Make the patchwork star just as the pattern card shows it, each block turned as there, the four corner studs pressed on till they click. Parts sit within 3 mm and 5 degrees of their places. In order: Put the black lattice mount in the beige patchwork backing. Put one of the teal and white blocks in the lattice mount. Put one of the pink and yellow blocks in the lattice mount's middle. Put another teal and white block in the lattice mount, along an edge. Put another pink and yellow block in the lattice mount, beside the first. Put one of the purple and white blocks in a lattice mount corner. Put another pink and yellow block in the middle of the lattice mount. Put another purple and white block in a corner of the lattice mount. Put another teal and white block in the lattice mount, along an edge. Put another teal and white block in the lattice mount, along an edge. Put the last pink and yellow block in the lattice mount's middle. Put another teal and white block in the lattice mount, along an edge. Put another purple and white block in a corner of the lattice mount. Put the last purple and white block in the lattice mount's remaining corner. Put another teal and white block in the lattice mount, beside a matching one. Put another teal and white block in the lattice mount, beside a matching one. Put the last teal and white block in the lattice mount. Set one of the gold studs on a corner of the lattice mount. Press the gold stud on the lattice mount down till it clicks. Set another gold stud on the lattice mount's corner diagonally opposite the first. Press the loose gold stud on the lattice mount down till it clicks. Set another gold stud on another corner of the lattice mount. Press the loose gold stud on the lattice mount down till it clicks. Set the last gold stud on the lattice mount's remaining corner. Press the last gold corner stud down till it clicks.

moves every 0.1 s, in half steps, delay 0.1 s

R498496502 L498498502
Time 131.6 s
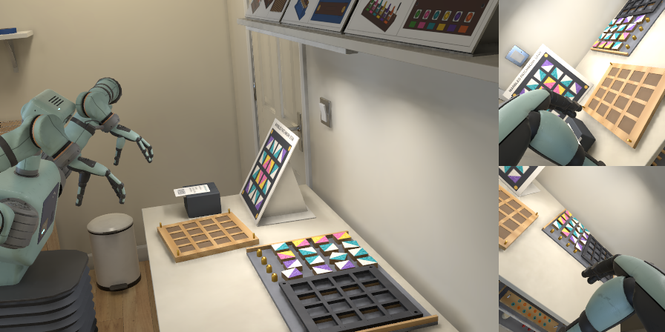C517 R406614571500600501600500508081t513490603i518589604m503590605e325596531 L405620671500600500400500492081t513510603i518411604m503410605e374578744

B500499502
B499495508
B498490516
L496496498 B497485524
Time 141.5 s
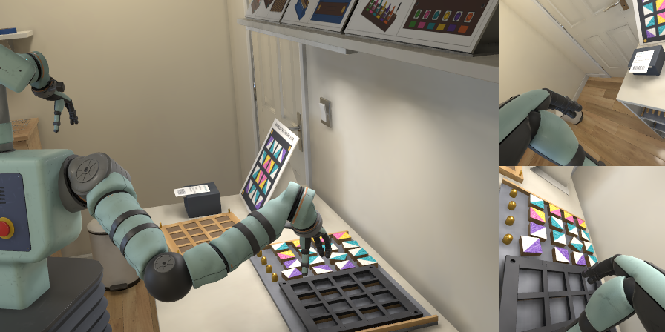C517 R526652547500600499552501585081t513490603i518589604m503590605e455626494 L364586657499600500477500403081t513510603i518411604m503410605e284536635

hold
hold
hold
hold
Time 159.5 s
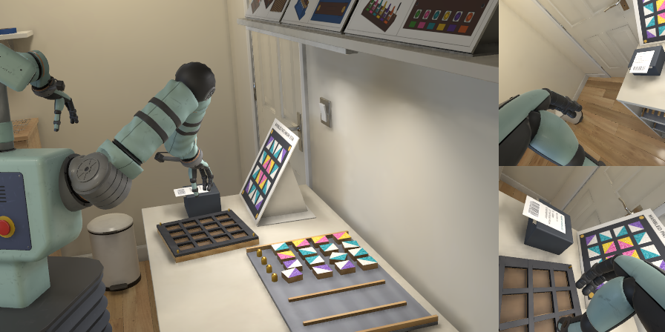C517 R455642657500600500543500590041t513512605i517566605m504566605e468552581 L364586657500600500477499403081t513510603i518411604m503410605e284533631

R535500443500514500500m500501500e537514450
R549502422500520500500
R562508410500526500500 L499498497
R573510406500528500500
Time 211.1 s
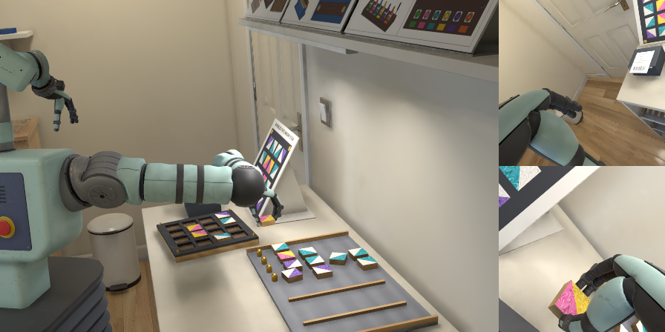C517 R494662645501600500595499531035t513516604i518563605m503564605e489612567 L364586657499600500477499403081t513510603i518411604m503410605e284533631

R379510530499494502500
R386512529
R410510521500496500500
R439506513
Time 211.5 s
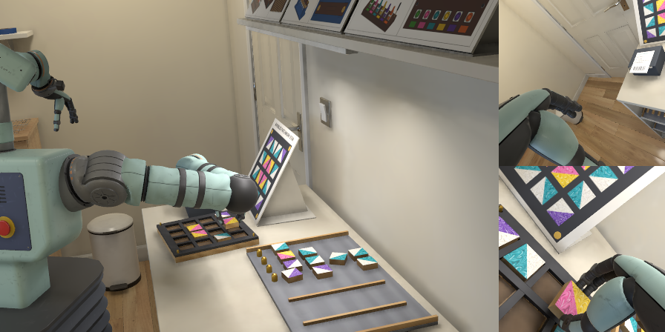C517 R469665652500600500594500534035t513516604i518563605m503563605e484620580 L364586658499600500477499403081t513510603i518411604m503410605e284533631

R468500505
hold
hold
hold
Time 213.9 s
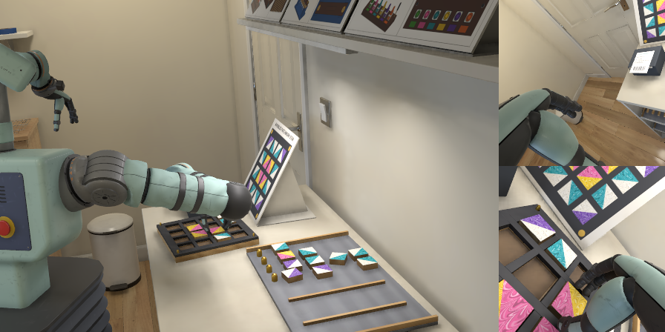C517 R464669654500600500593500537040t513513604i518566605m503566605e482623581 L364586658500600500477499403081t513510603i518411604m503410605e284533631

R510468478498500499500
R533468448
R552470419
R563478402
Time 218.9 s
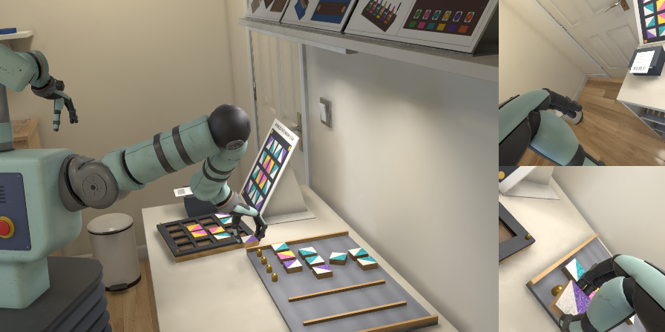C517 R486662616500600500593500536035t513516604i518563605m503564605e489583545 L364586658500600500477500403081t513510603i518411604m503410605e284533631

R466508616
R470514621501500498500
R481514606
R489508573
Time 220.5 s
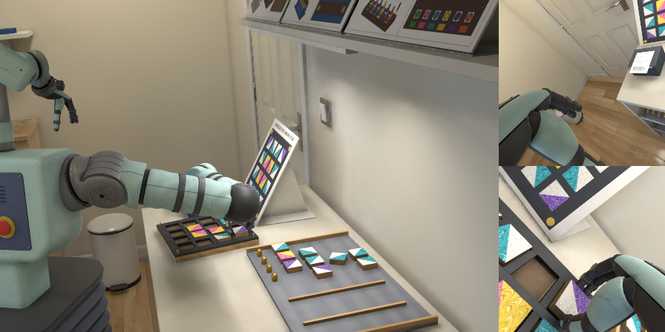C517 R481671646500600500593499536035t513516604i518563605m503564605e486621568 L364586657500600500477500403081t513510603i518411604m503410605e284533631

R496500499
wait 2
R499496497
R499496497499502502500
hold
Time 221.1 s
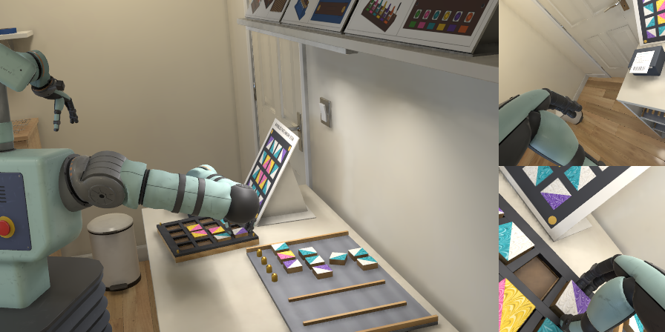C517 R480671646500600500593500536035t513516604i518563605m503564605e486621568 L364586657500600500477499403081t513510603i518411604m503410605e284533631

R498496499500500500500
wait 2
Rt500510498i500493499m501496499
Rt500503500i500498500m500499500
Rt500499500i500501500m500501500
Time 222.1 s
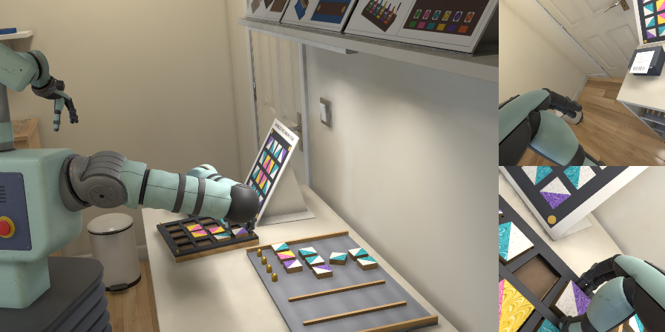C517 R480671646500600500594500535040t512513604i518566605m503566605e486621568 L364586657500600500477499403081t513510603i518411604m503410605e284533631

R499484497
R498474499t500499500
R503470497
R512470492
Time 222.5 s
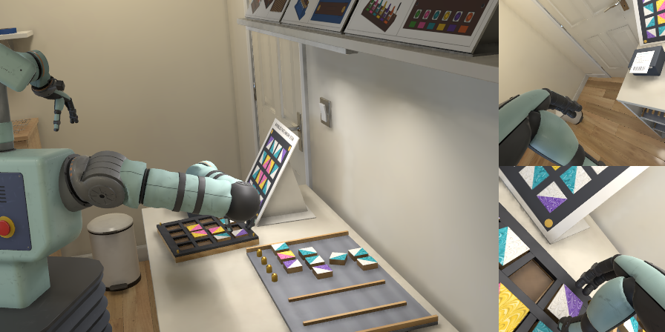C517 R481667646500600500594500535041t512513604i518566605m503566605e487619567 L364586657500600500477499403081t513510603i518411604m503410605e284533631

R535468477499502497500
R559472463
R581478452500504500500
R596486445
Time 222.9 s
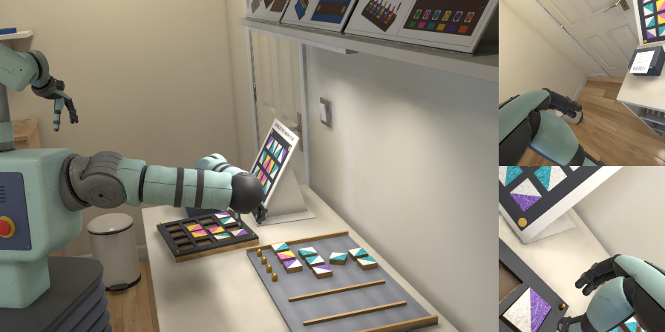C517 R494662638500600500594500533041t512513604i518566605m503566605e490609558 L364586657500600500477499403081t513510603i518411604m503410605e284533631

R601490443500504500500
R600494442500506500500
R600496442
R601500443501504498500
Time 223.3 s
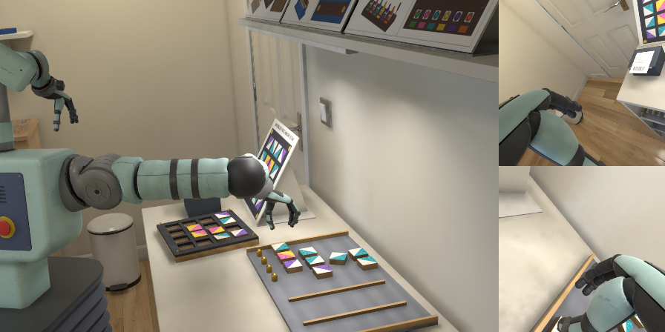C517 R517661626499600500595501531041t512513604i518566605m503566605e491596546 L364586657500600500477499403081t513510603i518411604m503410605e284533631

R601502443501506498500
R600506442
R600510440499504497500
R600512442501506498500
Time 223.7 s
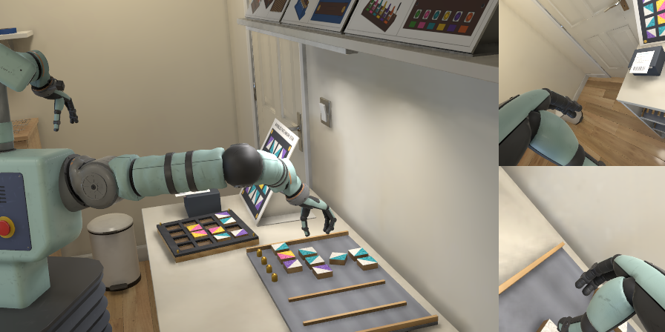C517 R540663613500600500596500528041t512513604i518566605m503566605e490591543 L364586657500600500477499403081t513510603i518411604m503410605e284533631

R594514446500506500500
R583514451
R557512462501502498500
R532508478501502498500
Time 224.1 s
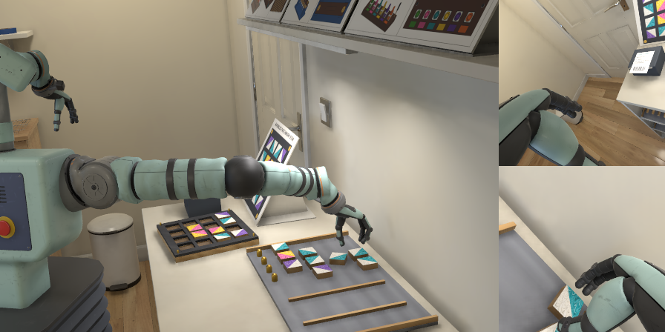C517 R559667603500600500597500525041t512513604i518566605m503566605e490598543 L364586657500600500477500403081t513510603i518411604m503410605e284533631

R513504490
hold
hold
hold
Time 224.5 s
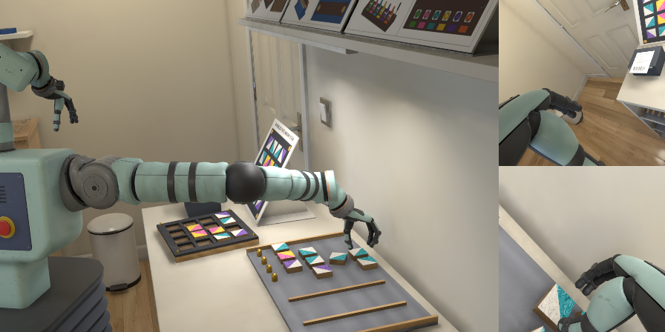C517 R560668602500600500597500525041t512513604i518566605m503566605e490600543 L364586657500600500477499403081t513510603i518411604m503410605e284533631

hold
hold
R496508499t501498500i500502500m500502500
R496518499500502500500
R496520499
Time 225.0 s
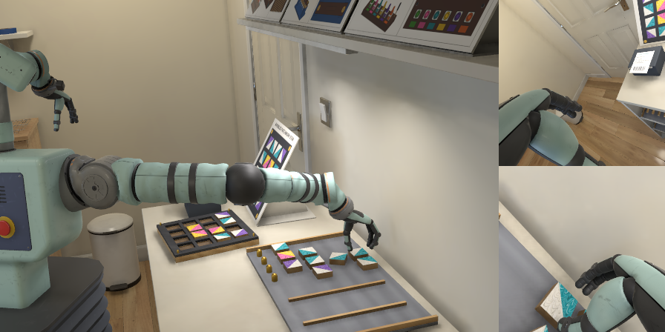C517 R560670602500600500597500524043t513511604i518567605m503568605e490602544 L364586657500600500477500403081t513510603i518411604m503410605e284533631

R496518499t500499500
hold
hold
R497496497
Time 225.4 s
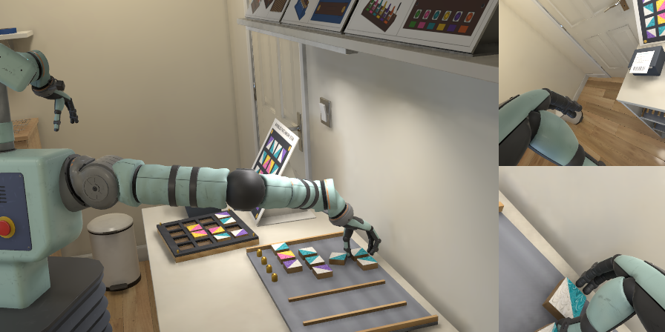C517 R560673602500600500597500524045t513511604i518568605m503568605e490604544 L364586657500600500477499403081t513510603i518411604m503410605e284533631

hold
R498496499t500503500i500497500m500498500
Rt500505500i500495500m500495500
Rt500505500
Rt500505500i500495500m500495500
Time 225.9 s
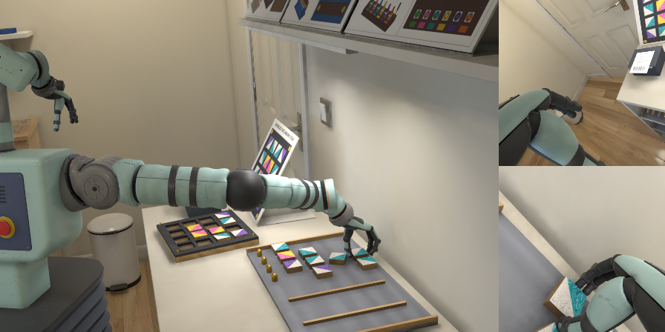C517 R560673602500600500597500524038t513514605i518564605m503565605e490604544 L364586657500600500477499403081t513510603i518411604m503410605e284533631

Rt500501500i500499500m500501500
Rt500506499i499497499m500499499
Rt500511498i499494499m500497499
Rt501514497i499491498m500495499
R497494497t501513498
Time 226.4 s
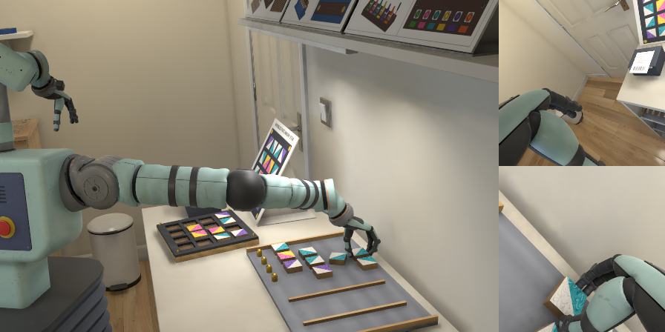C517 R560673602500600500597500524036t513515604i517564605m503564605e490604544 L364586657500600500477499403081t513510603i518411604m503410605e284533631

R496480499t501513498i500490499
R496468500
R486464508499496497500
R474464518499488497500
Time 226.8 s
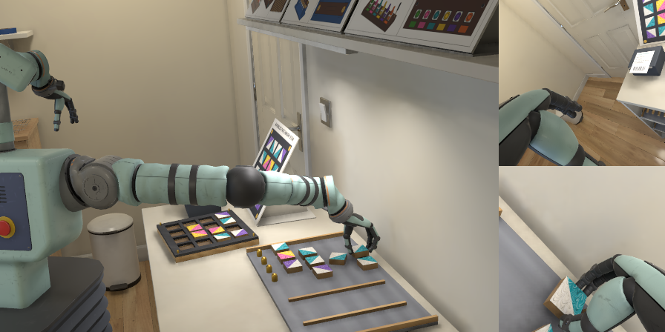C517 R560670602500600500597500524035t513515604i518563605m503564605e490600543 L364586657500600500477499403081t513510603i518411604m503410605e284533631

R450466536500478500500
R426470553499470502500
R411478564501462503500
R403484568502458501500
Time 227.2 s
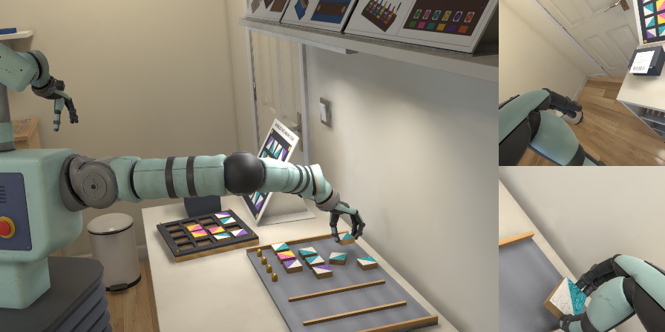C517 R548663612501600499591499542035t513515604i518563606m503564605e490592542 L364586657500600500477499403081t513510603i518411604m503410605e284533631

R398488566500458500500
R394490564501456503500
R393492562501456503500
R392492559502456501500
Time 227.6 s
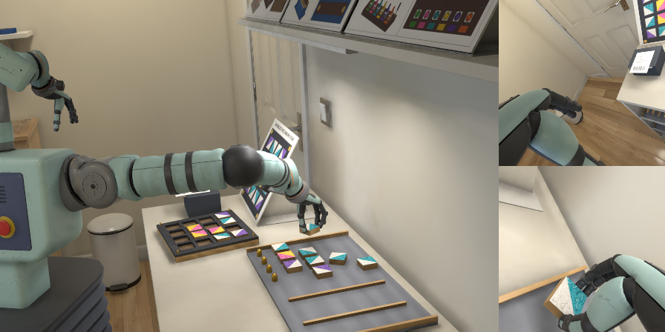C517 R525662627501600500573499569035t513515604i518563606m503564605e490592543 L364586657499600500477499403081t513510603i518411604m503410605e284533631

R389492556502456501500
R387494553501456503500
R386496550501456503500
R386498546501456503500
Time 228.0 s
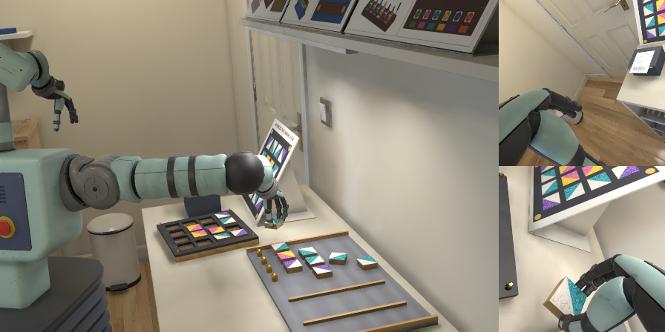C517 R501661639501600500546499589035t513515604i518563606m503564605e491599547 L364586657500600500477500403081t513510603i518411604m503410605e284533631

R383500543500456500500
R382502540500456500500
R381502538501456503500
R380504533501456503500
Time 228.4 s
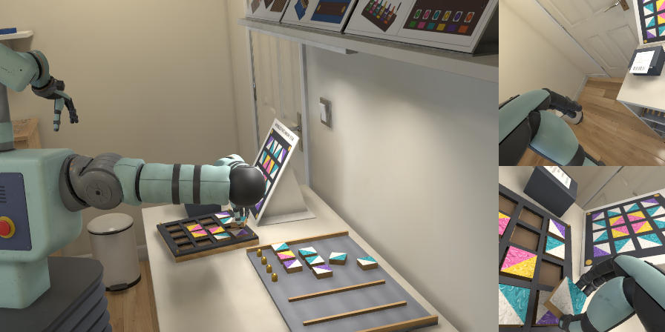C517 R476662648501600500515500599035t513515604i518563606m503564605e490609555 L364586657499600500477500403081t513510603i518411604m503410605e284533631

R380506529501456503500
R380506527501456503500
R386506523500460500500
R395506517500464500500
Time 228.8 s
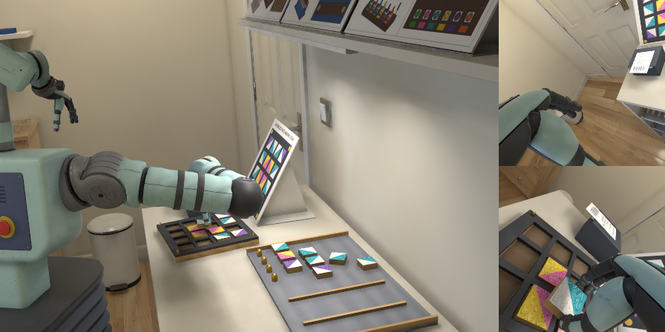C517 R450664655500600500482500598035t513515604i518563606m503564605e487619568 L364586657499600500477500403081t513510603i518411604m503410605e284533631

R423504511500474500500
R453500505502484501500
R478498500501492503500
hold
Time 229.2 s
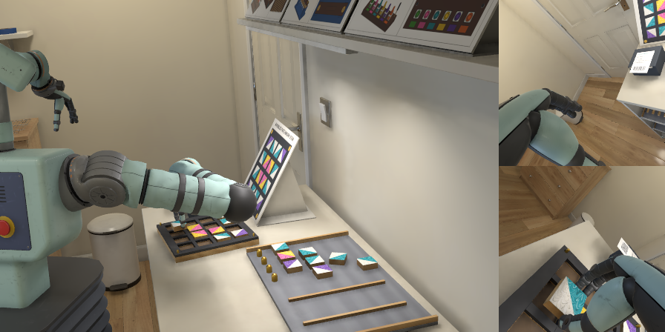C517 R436666657500600501465499594035t513515604i518563606m503564605e484623574 L364586658500600500477499403081t513510603i518411604m503410605e284533631

hold
hold
R496506499500502500500e493516502
R496514500498504499500
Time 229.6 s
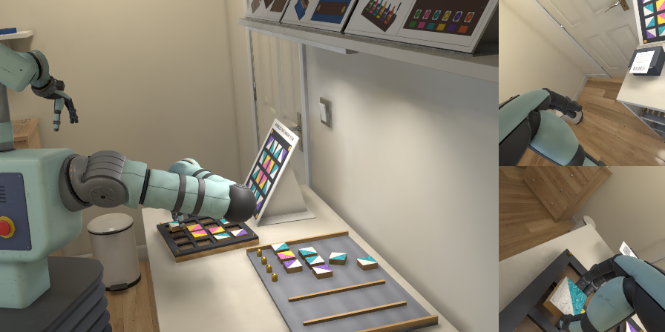C517 R436666657500600501465499594035t513515604i518563606m503564605e484624573 L364586657500600500477500403081t513510603i518411604m503410605e284533631

R496516499
R497514497
R499510497
R498506499
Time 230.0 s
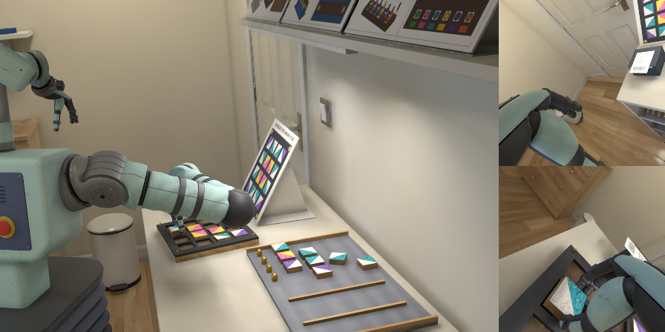C517 R435670657500600500466500594035t513515604i518563606m503564605e483627573 L364586658500600500477499403081t513510603i518411604m503410605e284533631

hold
hold
hold
Rt500507499i500495499m500498500
Rt500500499i500499500m500499500
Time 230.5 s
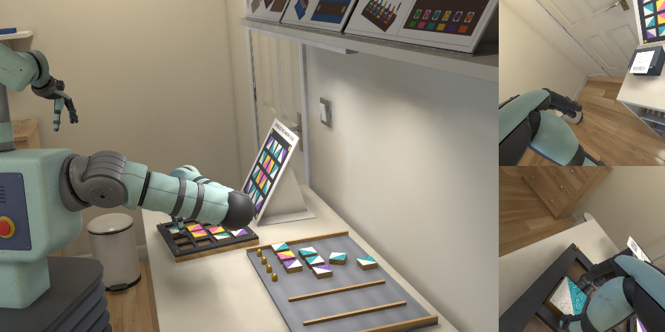C517 R435671657500600500466500594036t513515604i518563606m503564605e483627573 L364586658500600500477499403081t513510603i518411604m503410605e284533631

Rt500499500i500501500m500501500
Rt500499500i500502500m500502500
Rt500499500i500503500m500503500
Ri500502500
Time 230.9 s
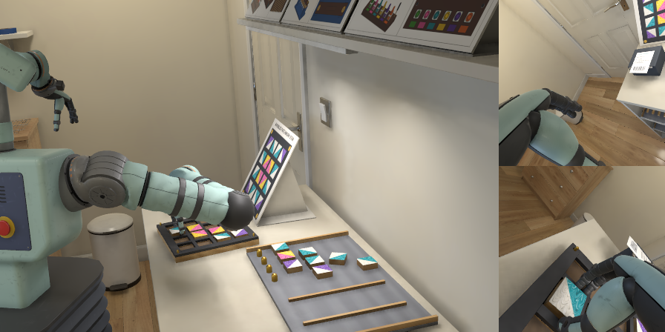C517 R435671657500600500466500594040t512513604i518565606m503566605e483627573 L364586657500600500477499403081t513510603i518411604m503410605e284533631

R498490499m500500499
R499478497m500499500
R502472494501502498500
R510470491501504498500m500500501
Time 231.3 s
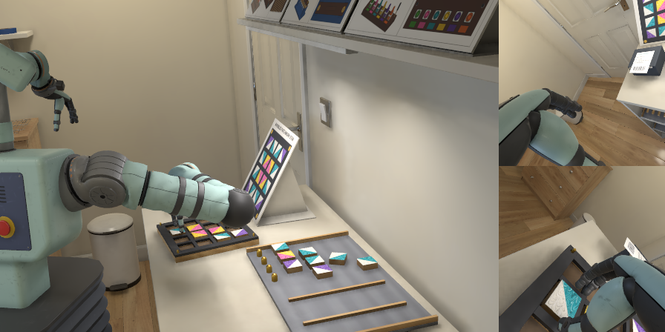C517 R436668657501600500467500594041t512512604i518566606m503566605e484625573 L364586658500600500477499403081t513510603i518411604m503410605e284533631

R533470481500514500500
R566472463500526500500
R590476449500534500500
R604484441500540500500
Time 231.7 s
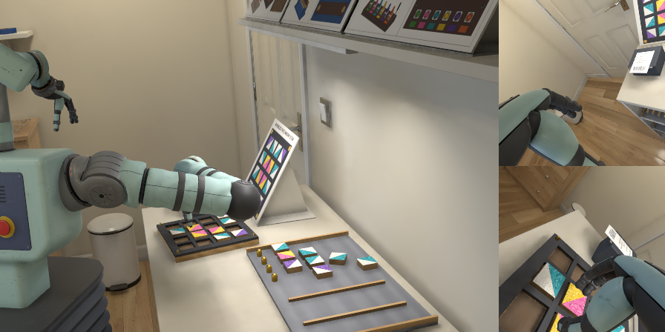C517 R449662650500600500484500599041t512512604i518566606m503566606e489615562 L364586658500600499477499403081t513510603i518411604m503410605e284533631

R607490440500542500500
R606492442500542500500
R606494442498542499500e500420440
R606496442498542499500
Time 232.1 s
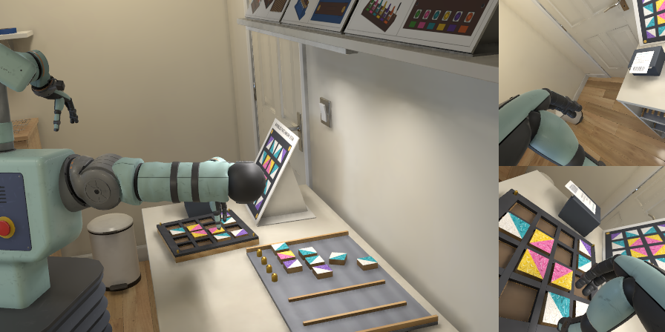C517 R474661637500600500516500599041t512512604i518566606m503566606e490597545 L364586657500600500477499403081t513510603i518411604m503410605e284533631

R606498442499540497500
R598498446499538497500e487436473
R593500448500536500500e491496462
R601500443500540500500e493528450
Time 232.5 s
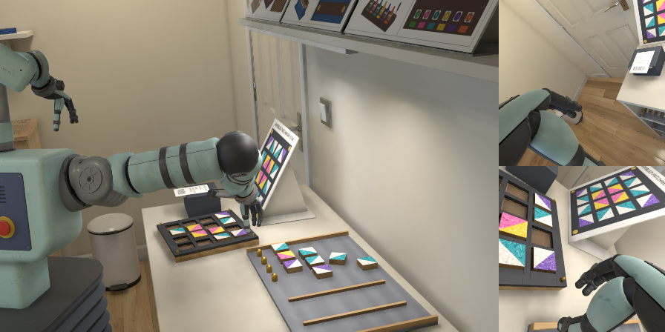C517 R496661626499600500544500590041t512512604i518566606m503566606e488585538 L364586658500600499477499403081t513510603i518411604m503410605e284533631

R609500439499542497500
R610502437499542497500
R609504439499542497500
R609506439499544497500
